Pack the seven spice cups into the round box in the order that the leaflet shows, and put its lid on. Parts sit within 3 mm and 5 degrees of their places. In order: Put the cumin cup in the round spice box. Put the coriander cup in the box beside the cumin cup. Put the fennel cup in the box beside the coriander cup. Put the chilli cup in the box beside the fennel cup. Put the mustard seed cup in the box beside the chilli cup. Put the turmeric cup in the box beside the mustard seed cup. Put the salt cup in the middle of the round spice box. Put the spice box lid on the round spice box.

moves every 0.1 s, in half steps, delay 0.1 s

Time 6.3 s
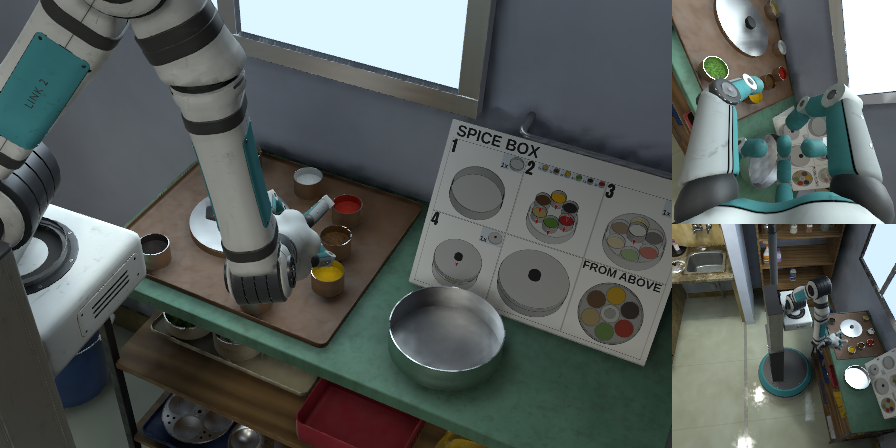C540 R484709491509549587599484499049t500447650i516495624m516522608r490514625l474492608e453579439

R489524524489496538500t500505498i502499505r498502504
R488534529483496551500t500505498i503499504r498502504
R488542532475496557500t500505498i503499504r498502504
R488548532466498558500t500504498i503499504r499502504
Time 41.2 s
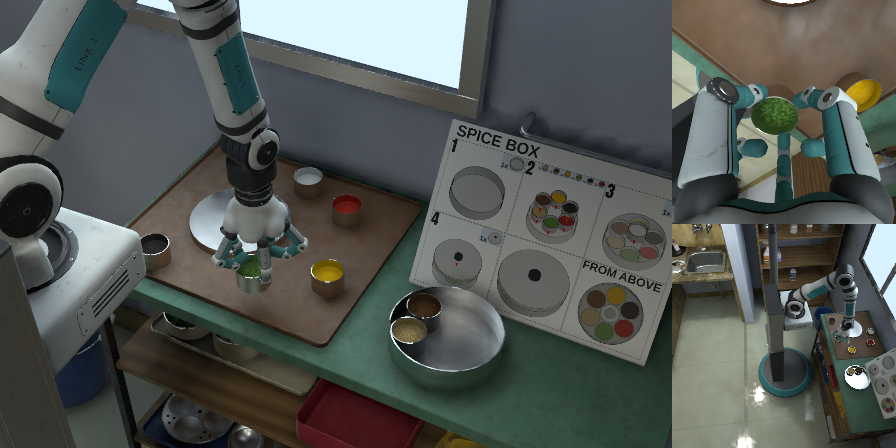C540 R467750517500600500580500441050t500457647i529490646m516522608r483523647l474492608e445591492

R515490490500496500500
R534486483500492500500
R556486473500488500500
R573490462500486500500
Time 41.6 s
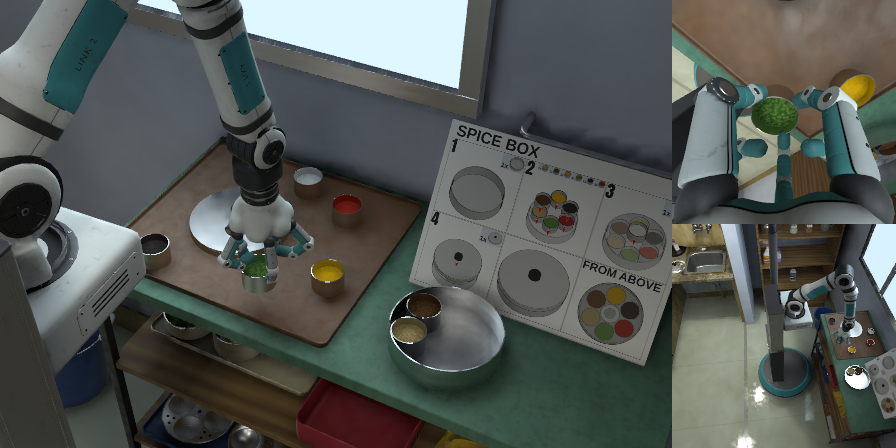C540 R470748516500600500582500443050t500457647i529490646m516522608r483523647l474492608e447590490

R584492457500484500500
R590496455499482498500
R593496456499482498500
R590498455500482500500
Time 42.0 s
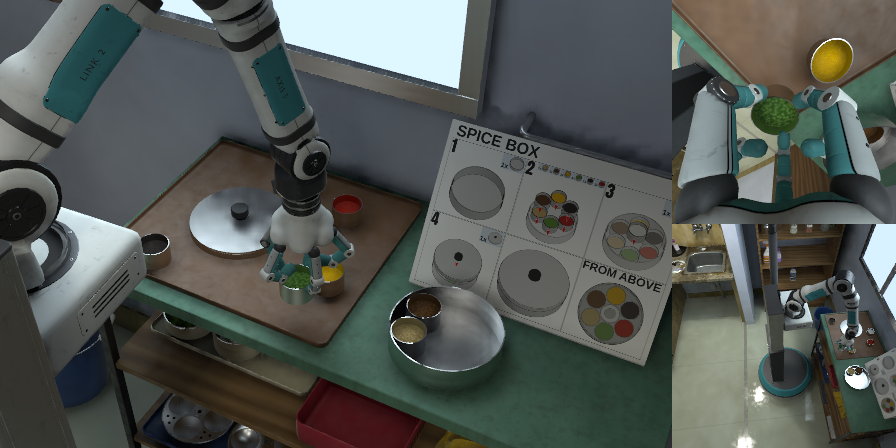C540 R488747507500600500589500454050t500457647i529490646m516522608r483523647l474492608e455591482

R587498455500482500500
R589498456499482498500
R590498455499482498500
R590498455499482498500
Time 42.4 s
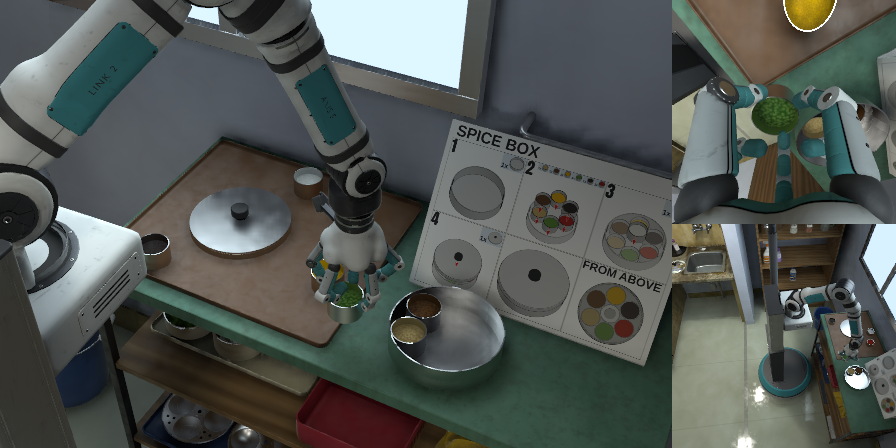C540 R508747498500600500594501466050t500457647i529490646m516522608r483523647l474492608e464596475

R589498456499482498500
R586500456499484498500
R581502459500484500500
R570504464500486500500
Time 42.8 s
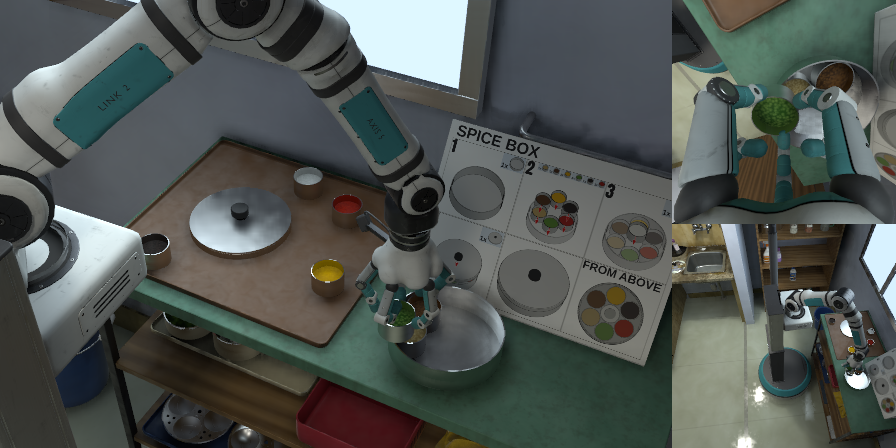C540 R528747488500600500598500479050t500457647i529490646m516522608r483523647l474492608e472602468

R550508474499492498500
R532508484499496498500
R513504491
hold
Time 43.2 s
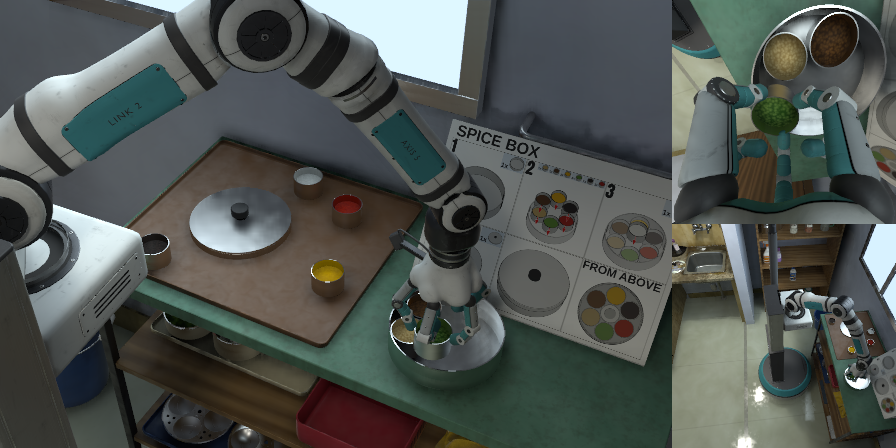C540 R541749482499600500599501487050t500457647i529490646m516522608r483523647l474492608e478609465

R497498499501500497500
hold
hold
hold
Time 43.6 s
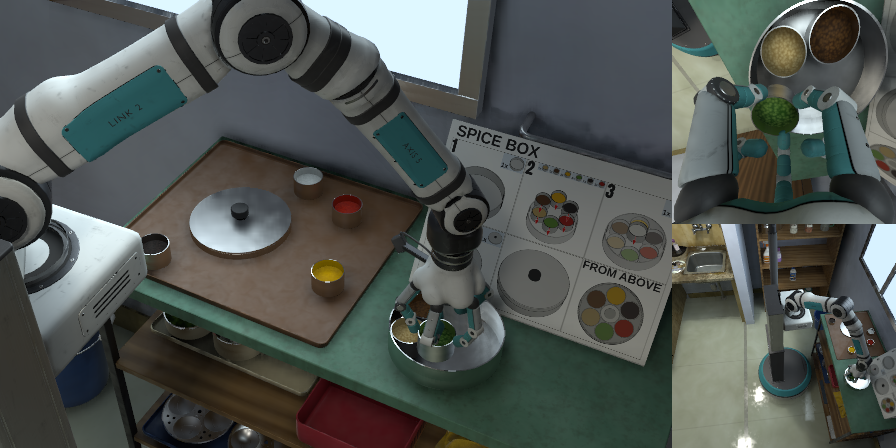C540 R541750482500600500599500487050t500457647i529490646m516522608r483523647l474492608e478609464

hold
R494496499
hold
R496496501
hold
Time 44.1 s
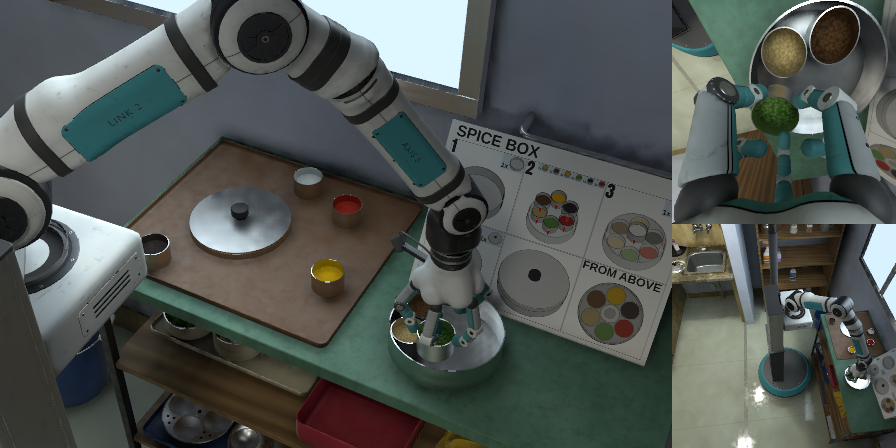C540 R541750482500600500599500487050t500457647i529490646m516522608r483523647l474492608e478609464

hold
hold
R497512499
R497526499
R497536499
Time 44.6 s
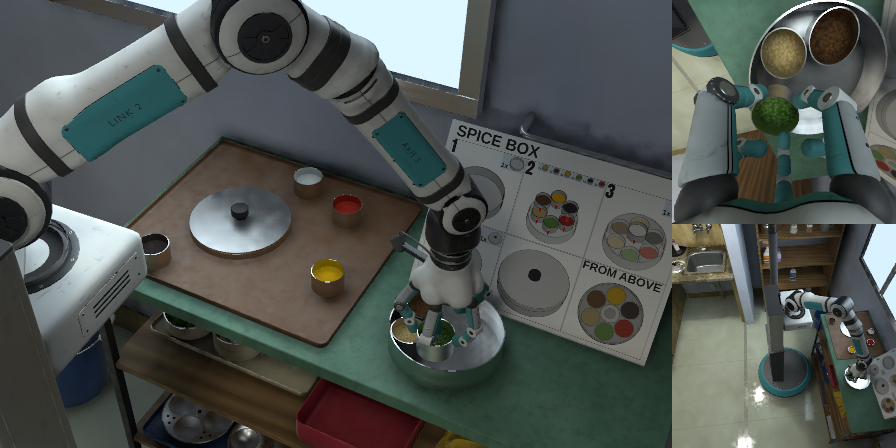C540 R541751482501600500599499487050t500457647i529490646m516522608r483523647l474492608e478609465

R496536498500498500500
R492536495
R492530495
R493522497
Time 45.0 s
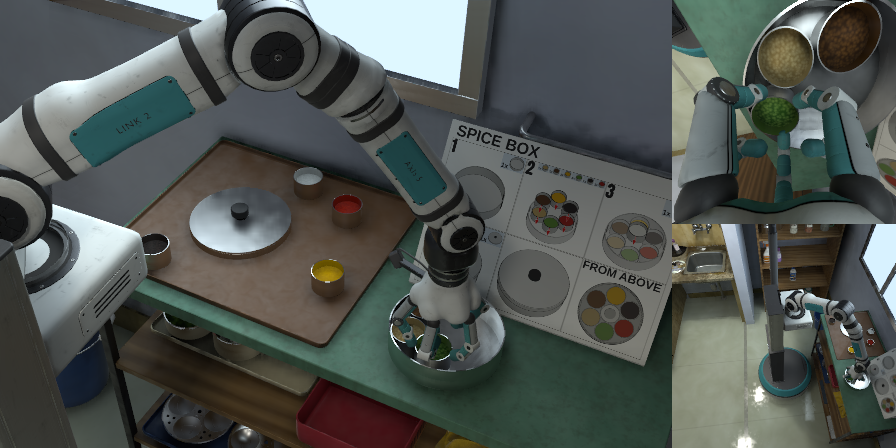C540 R540759482500600500599500488050t500457647i529490646m516522608r483523647l474492608e481615465

R497512499
R497506499
hold
hold
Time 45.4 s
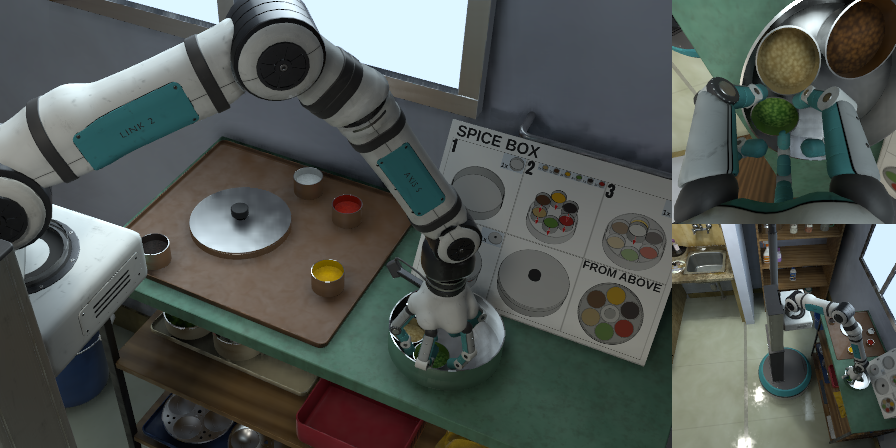C540 R540763482500600500599500488050t500457647i529490646m516522608r483523647l474492608e482618466

Rt500501500i500501500r501500500
hold
Rr500499500
Rt500501500i499500500
hold
Rr500499500
Rt500499500i501500500r500501500
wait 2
Rt500499500r499500500
Rt500499500i501500500r499500500
Rt500499500
Rt500499500
Rt500499500
Rt500499500r500501500
Rt500499500
Rt500499500
Rt500499500r499500500
Rt500499500r499500500
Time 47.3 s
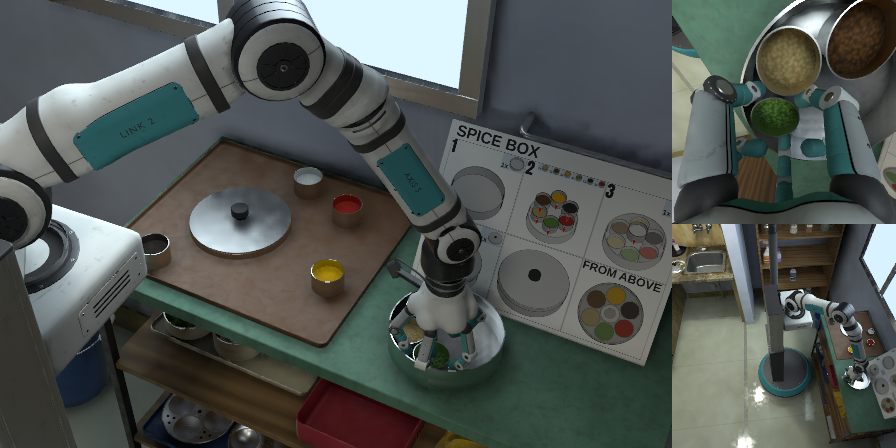C540 R540763482500600500599500488055t500453647i531490647m516522608r482526647l474492608e482618466

R497494499r498501500
R497476499r498502500
R495454503i501499500
R486442526500494500500
R473442554500488500500t500501500
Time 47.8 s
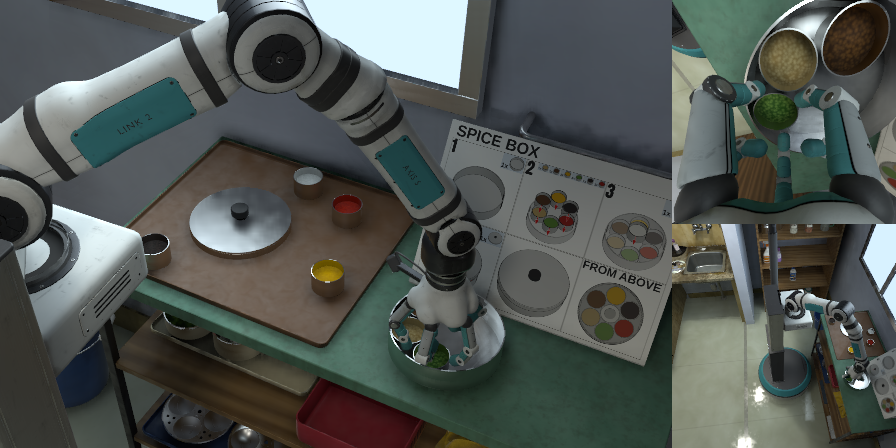C540 R540758482500600500599500488057t500452647i531490647m516522608r480528647l474492608e480614465

R462458577500486500500r500500499
R455476589501486502500i501500500
R455488596501486502500
R454494597500486500500
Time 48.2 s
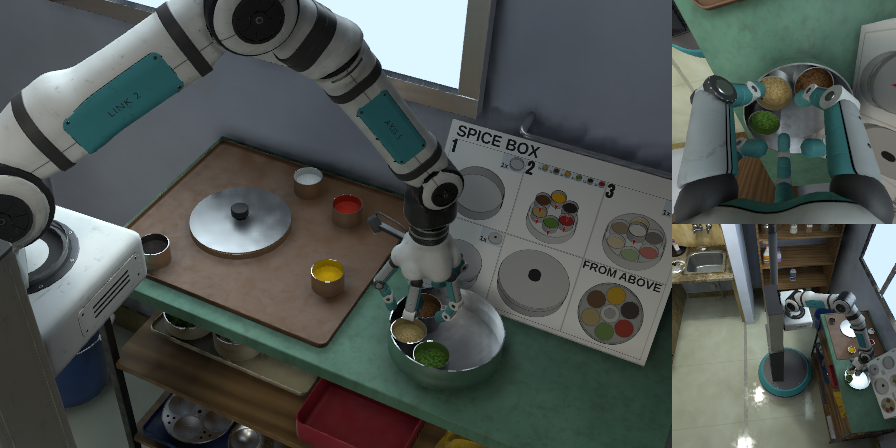C540 R533749498500600500600500497056t500453647i532490647m516522608r480528647l474492608e474607473

R454496597500484500500
R455498596500484500500
R456498598500484500500
R458498599503486501500
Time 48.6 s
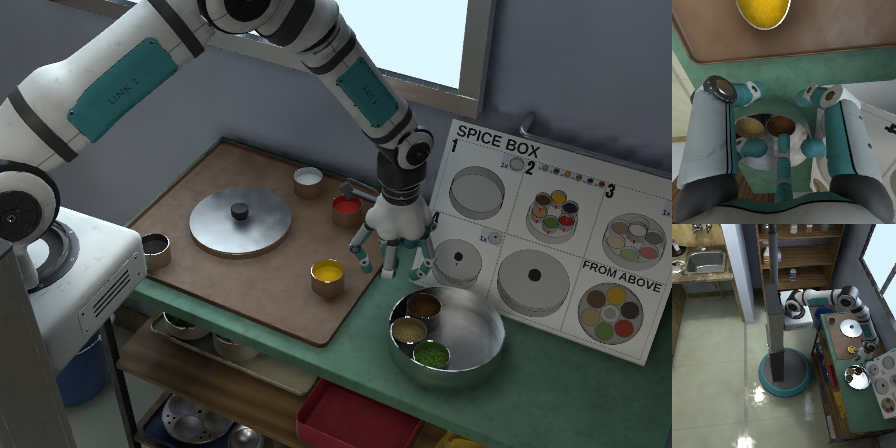C540 R523749520500600499600500509056t500453647i533490647m516522608r480528646l474492608e468607485

R459498598503486501500
R461498597500484500500
R462498599500484500500
R463498601503486501500
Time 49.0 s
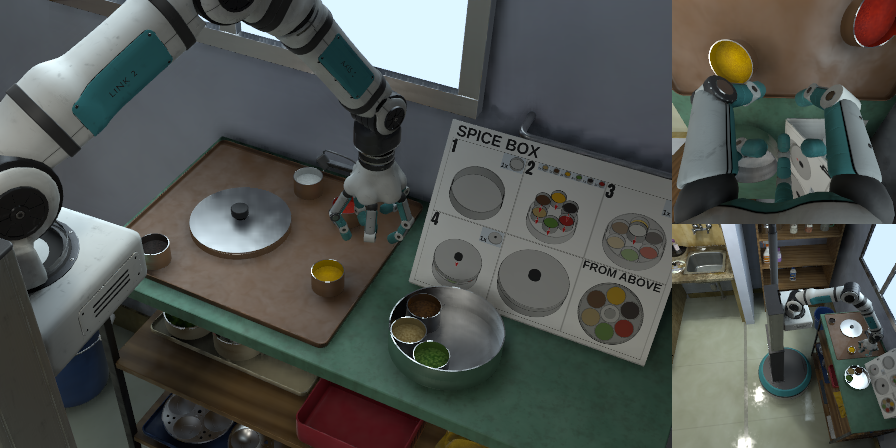C540 R514749542500600499598500520056t500453647i533490647m516522608r480528646l474492608e462611496

R465502600503486501500
R467504600500484500500
R472510592500486500500
R477516582503488501500
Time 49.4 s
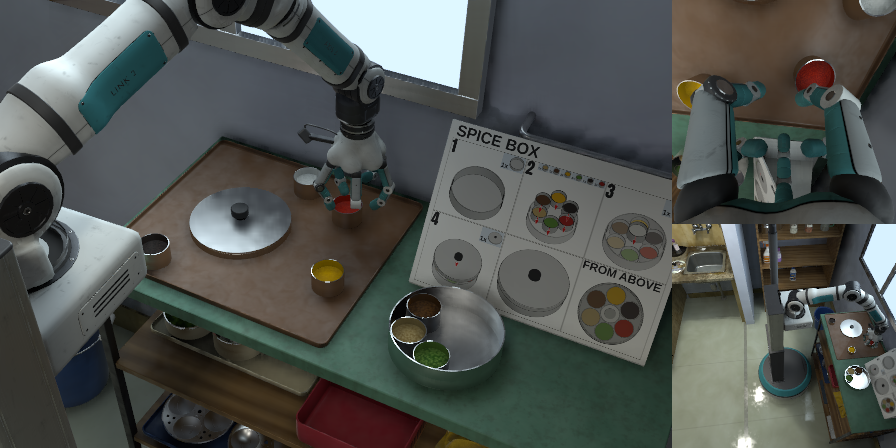C540 R506749564500600499595500531056t500453647i533490647m516522608r480528646l474492608e457619506

R486522555503492501500
R493524529502494499500
R498514511
hold
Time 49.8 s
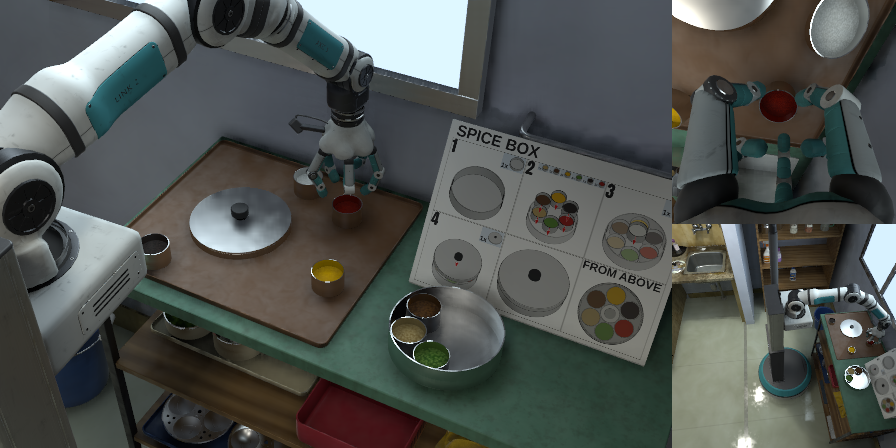C540 R503754577500600499593500538056t500453647i533490647m516522608r480528646l474492608e454629512

hold
hold
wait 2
R501500497
R502500496
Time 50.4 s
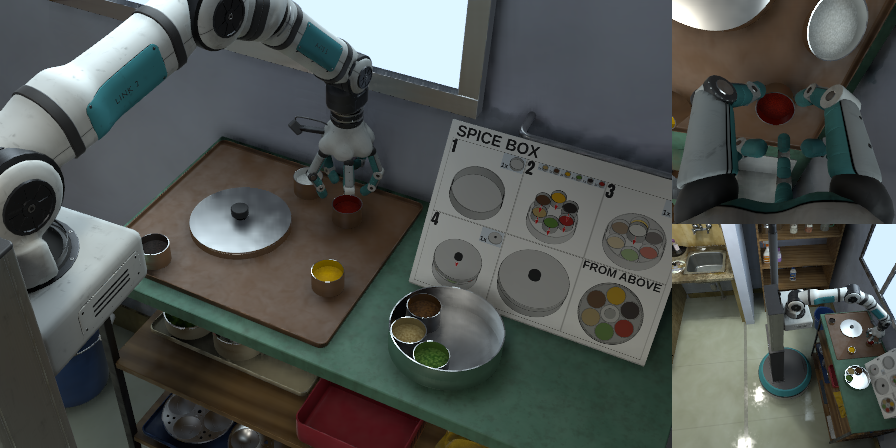C540 R503755578500600500592500538056t500453647i533490647m516522608r480528646l474492608e454630512

hold
hold
hold
R503504493
R508512490
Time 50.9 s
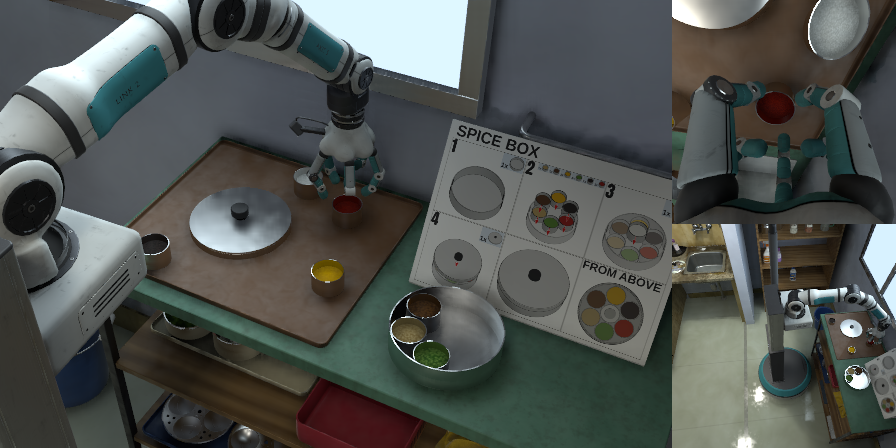C540 R503755578500600500592500538056t500453647i533490647m516522608r480528646l474492608e455630512

R508516490
R506518494
R502518496
R499518498
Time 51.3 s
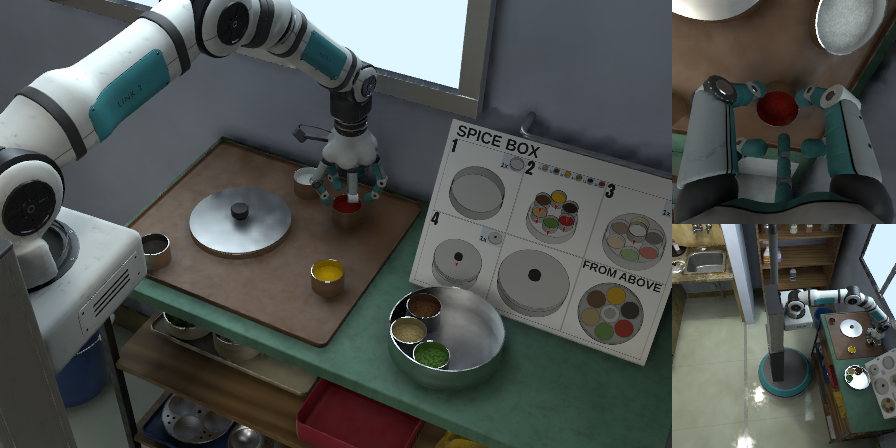C540 R505759576500600500592500538056t500453647i533490647m516522608r480528646l474492608e456633512

R499514498
R499510498
hold
hold
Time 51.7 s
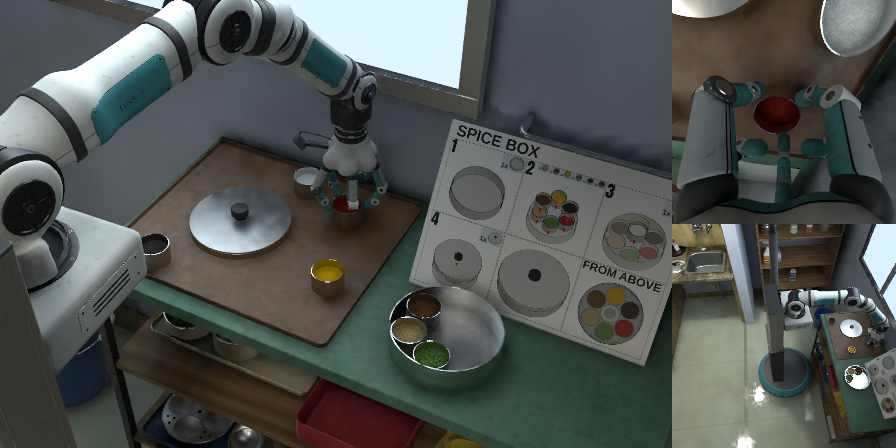C540 R505762576500600500592500538056t500453647i533490647m516522608r480528646l474492608e456635513

hold
Rt500504500i496501500r504495500
hold
hold
Ri497501499r503496500
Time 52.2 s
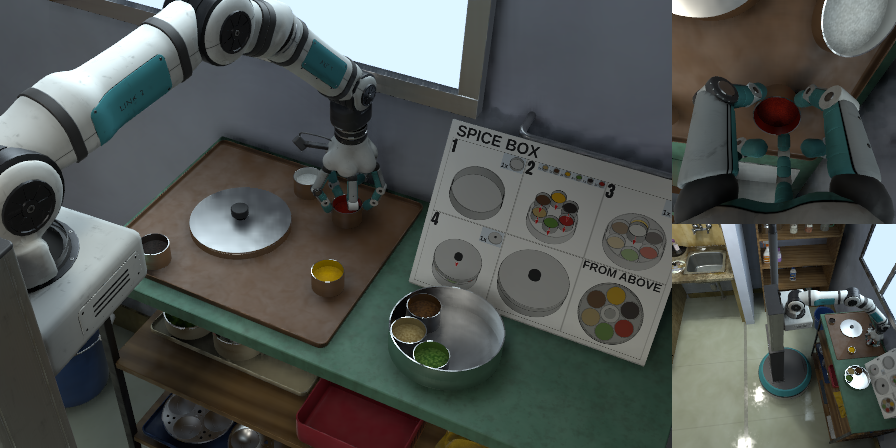C540 R505762576500600500592500538052t500456647i531490647m516522608r482525647l474492608e456636513

Rt500502499i495501499r504495499
Rt500503499i494501498r505493498
Rt500504498i493502498r506492497
Rt500505498i492502497r506491496
Ri491503497r507491496
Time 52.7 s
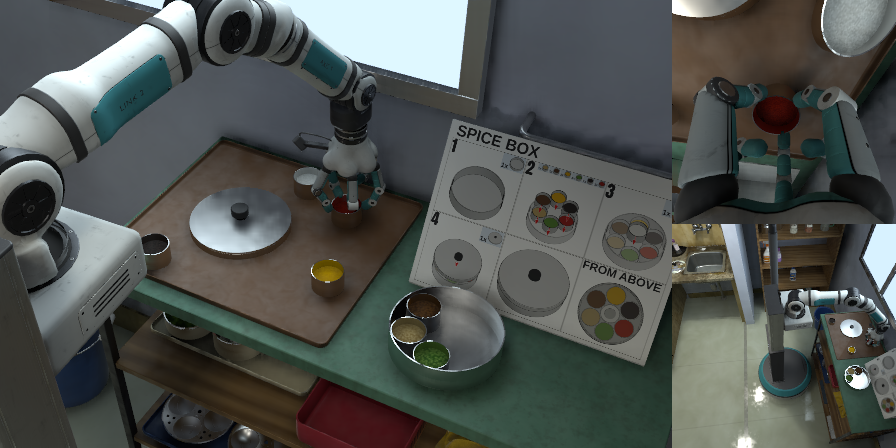C540 R505762576500600500592500538051t500456647i530490647m516522608r483524647l474492608e456636513

hold
hold
R501490497
R501480497
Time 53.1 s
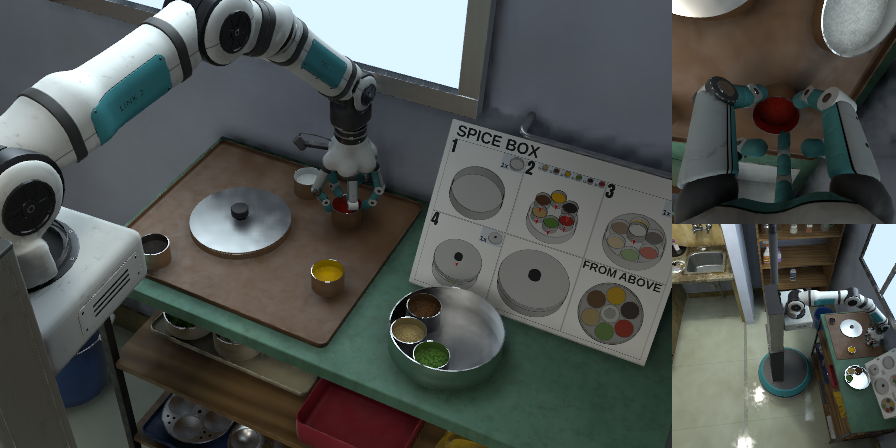C540 R505762576500600500592500538051t500457646i529490647m516522608r483524647l474492608e456635513

R499462498
R500450500
R500448500
R499458498
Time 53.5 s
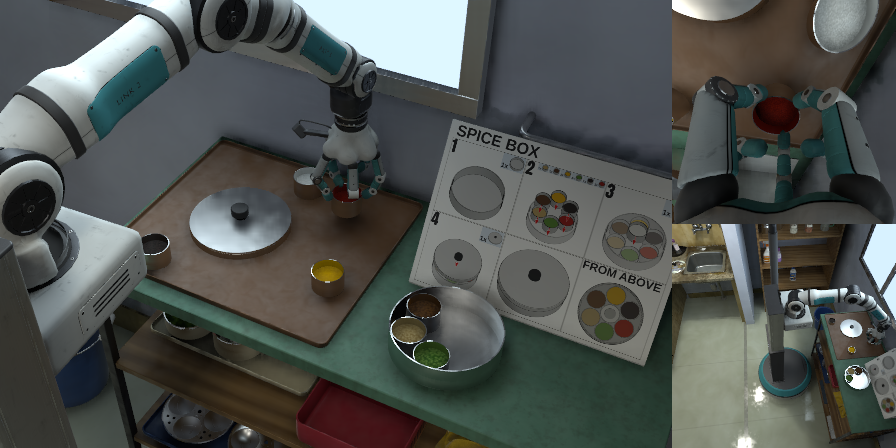C540 R505754576500600500592499538051t500457646i529490647m516522608r483524647l474492608e455630512

R499474498
hold
hold
hold
R500490478500498500500
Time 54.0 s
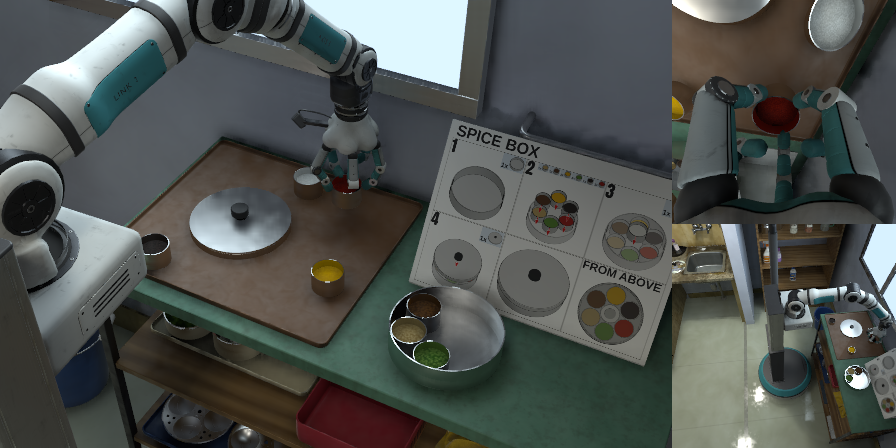C540 R505750576500600500592500538051t500457646i529490647m516522608r483524647l474492608e455626511

R500482457500494500500
R504482433500490500500
R509488415498488501500
R516494404498486501500
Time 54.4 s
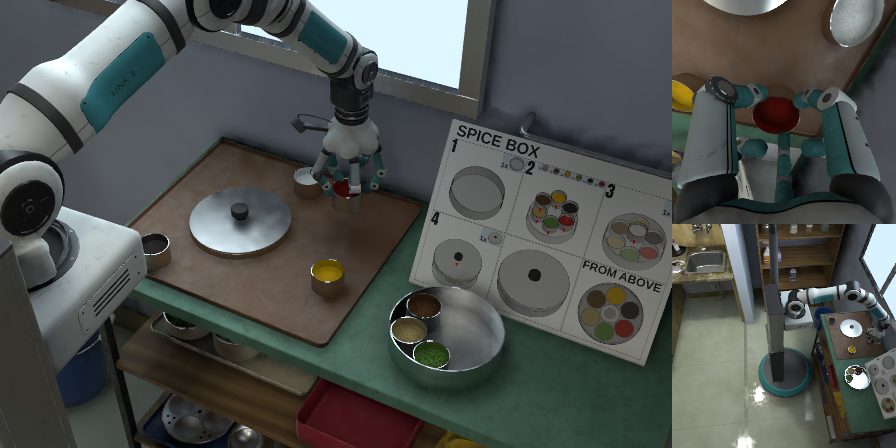C540 R505748568500600500591500542051t500457646i529490647m516522608r483524647l474492608e455619507

R521496400500486500500
R527496399500486500500
R533496400498486501500
R537498404498486501500
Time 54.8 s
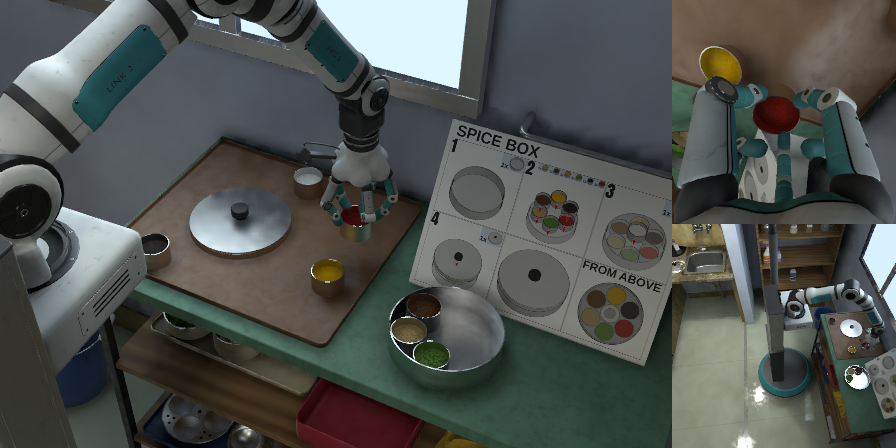C540 R510747547500600500586500552051t500457646i529490647m516522608r483524647l474492608e459610498

R542500408500484500500
R548498409500484500500
R551498409500486500500
R553498413500486500500
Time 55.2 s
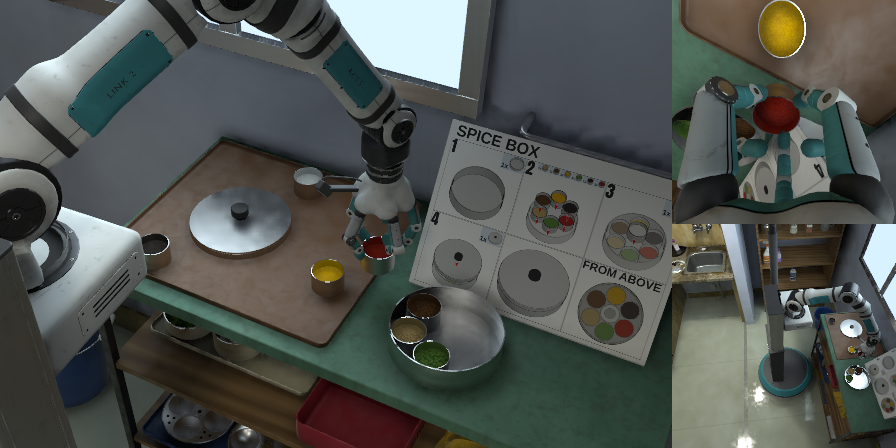C540 R519747527500600500579500561051t500457646i529490647m516522608r483524647l474492608e465607488

R557498415497486499500
R561498417497486499500
R562498419499486498500
R564498422500486500500
